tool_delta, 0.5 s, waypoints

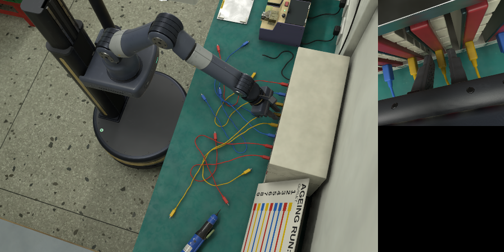R 183 1418 599, 58 79 -19, -30 -1 -95, 24. Base. Camera 2248, -11 92 37, 99 11 0

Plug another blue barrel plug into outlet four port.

R467497452498491504500
